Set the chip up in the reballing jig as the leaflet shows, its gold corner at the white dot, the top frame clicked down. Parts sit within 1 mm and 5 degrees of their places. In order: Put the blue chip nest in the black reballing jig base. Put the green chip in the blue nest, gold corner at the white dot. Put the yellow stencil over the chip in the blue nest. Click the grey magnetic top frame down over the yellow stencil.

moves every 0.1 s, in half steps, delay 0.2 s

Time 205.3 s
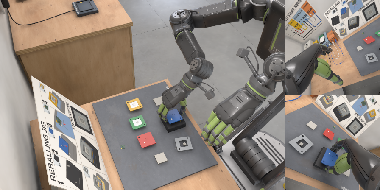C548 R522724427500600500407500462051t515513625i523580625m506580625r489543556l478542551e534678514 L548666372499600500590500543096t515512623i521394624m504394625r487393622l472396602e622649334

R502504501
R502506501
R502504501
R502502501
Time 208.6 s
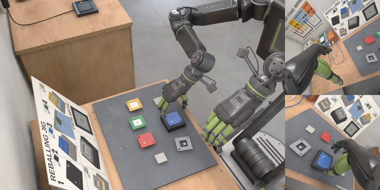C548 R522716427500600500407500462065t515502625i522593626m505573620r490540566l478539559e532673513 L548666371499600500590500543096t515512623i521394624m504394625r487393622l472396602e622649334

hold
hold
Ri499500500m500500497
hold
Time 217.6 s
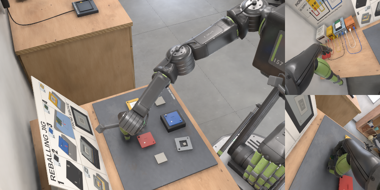C548 R476738417500600500478500598009t517530606i518565607m506543574r490540566l479539559e527674452 L568666344499600500578500563096t515512623i521394624m504394625r487393622l472396602e649649324

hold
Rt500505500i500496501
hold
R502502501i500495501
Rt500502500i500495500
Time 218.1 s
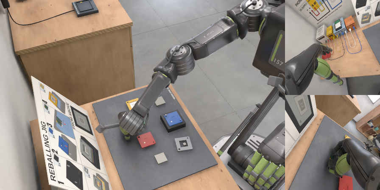C548 R476738417500600500478500598007t517532607i518563608m506543574r490540566l479539559e527674452 L568666344499600500578500563096t515512623i521394624m504394625r487393622l472396602e649649324

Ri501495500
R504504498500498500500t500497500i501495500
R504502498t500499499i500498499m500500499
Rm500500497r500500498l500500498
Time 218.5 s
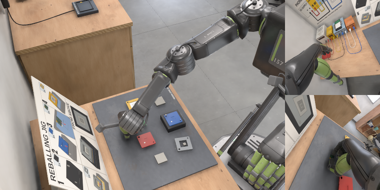C548 R475737418500600500478500598002t517534607i518560608m506543574r490540566l479539559e527674452 L568666344499600500578500563096t515512623i521394624m504394625r487393622l472396602e649649324

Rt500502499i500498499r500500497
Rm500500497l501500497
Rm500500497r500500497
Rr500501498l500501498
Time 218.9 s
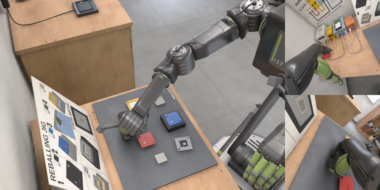C548 R475738417500600500477499597003t517533606i518560607m506543572r490540564l478539558e527674452 L568666344499600500578500563096t515512623i521394624m504394625r487393622l472396602e649649324

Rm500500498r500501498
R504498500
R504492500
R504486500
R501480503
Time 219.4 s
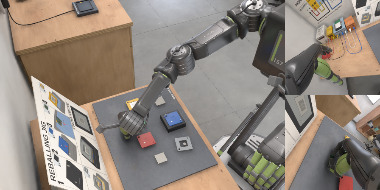C548 R475738417500600500477500597003t517533606i518559607m506544569r490541561l478540555e527674452 L568666344499600500578500563096t515512623i521394624m504394625r487393622l472396602e649649324

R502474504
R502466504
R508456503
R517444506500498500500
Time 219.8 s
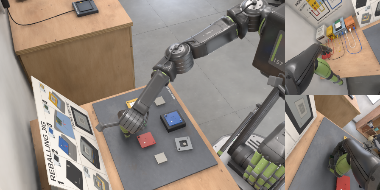C548 R476734417500600500477500597003t517533606i518559608m506544568r490541561l478540555e526672454 L568666343499600500578500563096t515512623i521394624m504394625r487393622l472396602e649649324

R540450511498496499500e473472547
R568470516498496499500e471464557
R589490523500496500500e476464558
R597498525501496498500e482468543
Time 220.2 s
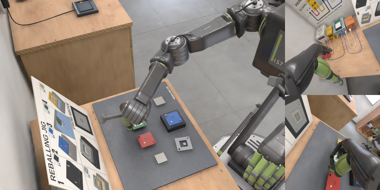C548 R480724418500600499476500597003t517533606i518559608m506544568r490541561l478540555e521668461 L568666343499600500578500563096t515512623i521394624m504394625r487393622l472396602e649649324

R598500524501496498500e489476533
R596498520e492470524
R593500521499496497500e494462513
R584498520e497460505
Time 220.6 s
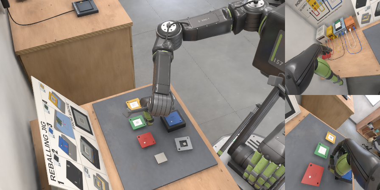C548 R499723423499600499472500596003t517533606i518559608m506544568r490541561l478540555e517661472 L568665344499600500578500563096t515512623i521394624m504394625r487393622l472396602e649649324

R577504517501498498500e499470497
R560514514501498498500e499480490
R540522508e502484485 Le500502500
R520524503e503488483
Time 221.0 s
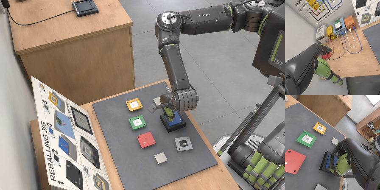C548 R517723427499600499470500595003t517533606i518559608m506544568r490541561l478540555e516653474 L568665344499600500578500563096t515512623i521394624m504394625r487393622l472396602e649649324

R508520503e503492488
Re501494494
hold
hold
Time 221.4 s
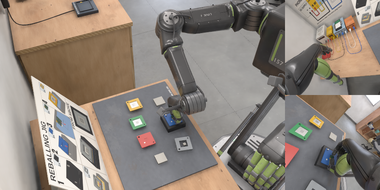C548 R523728428500600500470500595003t517533606i518559608m506544568r490541561l478540555e517651471 L568666343499600500578500563096t515512623i521394624m504394625r487393622l472396602e649649324

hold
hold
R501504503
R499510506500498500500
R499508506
